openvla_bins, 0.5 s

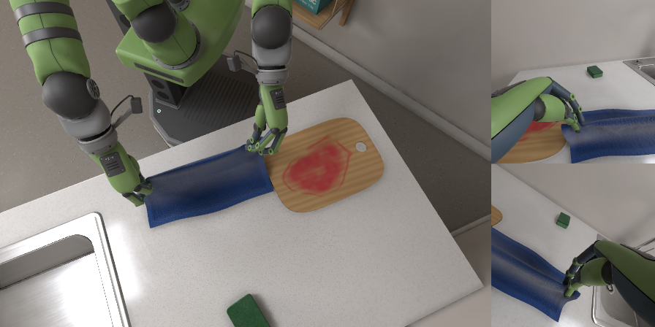R -229 46 683, -1 29 96, 35 90 -27, 1, tips 14 27 147, 25 43 144, 6 45 144. L 16 -45 713, -35 55 76, -53 -78 32, 0, tips 13 -33 146, 27 -42 143, 6 -49 144. Camera 777, -1 -34 -94

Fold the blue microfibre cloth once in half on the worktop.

106 62 115 128 128 128 0 128 128 128 128 128 128 128 128 128 105 62 115 128 128 128 0 128 128 128 128 130 128 128 128 128
